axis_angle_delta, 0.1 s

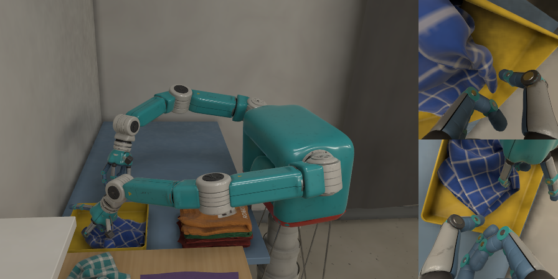R 625 -65 138, 23 30 -93, 86 -51 4, 33, tips 0 -16 123, -17 0 79, 0 30 123, 10 0 107. L 701 52 51, 45 -30 -84, 57 82 1, 46, tips 0 29 123, -17 0 79, 0 -30 124, -98 0 106. Base. Camera 607 1088 786, -24 -89 -38, -97 24 4

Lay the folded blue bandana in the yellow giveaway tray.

right position: 0.0 0.0 0.0; gripper: 3.3; thumb: 0.0 0.0 0.0; index: -0.1 0.0 0.1; middle: 0.0 0.0 0.0; ring: 0.8 0.0 -1.0
left position: 0.1 0.0 -0.2; rotation: 0.28 -0.51 -0.81 1.8; thumb: 0.0 0.0 0.0; index: 0.0 0.0 0.0; middle: 0.0 0.0 0.0
